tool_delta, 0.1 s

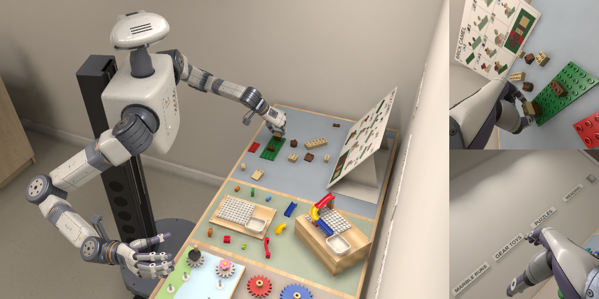R -180 878 665, 97 -9 21, 16 -39 -91, 96, tips 15 -12 123, 21 106 124, 4 106 125, -13 107 122, -28 104 102. L 188 1154 1475, 16 94 31, -90 1 44, 15, tips 15 -26 124, 15 -67 125, 7 -45 62, -10 -42 56, -22 -42 51. Base. Camera 1206, -3 64 76, 100 4 0

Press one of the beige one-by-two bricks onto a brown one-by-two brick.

L502500505500500500485t502480494i503520494m500501501r500500500l501501501 B500500500
